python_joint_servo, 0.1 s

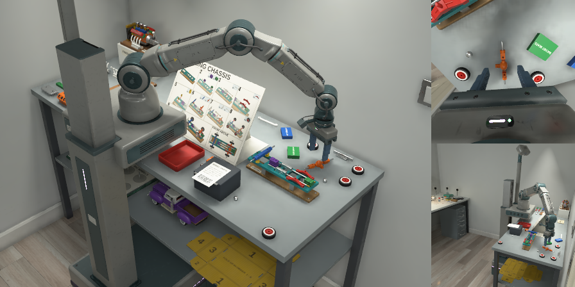R joints 54 62 -4 67 5 51 -40, 423 -536 63, 0 0 -100, 33 95 0, 63. Torso joints 580. Base. Camera -931 -1278 1134, 61 56 -57, 68 -74 0
arm.servo_j([0.937, 1.078, -0.073, 1.175, 0.083, 0.896, -0.692])
arm.gripper.move(0.063)
torso.move(0.580)
base.move(0.000, 0.000, 0.000)

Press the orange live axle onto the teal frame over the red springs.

arm.servo_j([0.936, 1.105, -0.074, 1.130, 0.085, 0.908, -0.683])
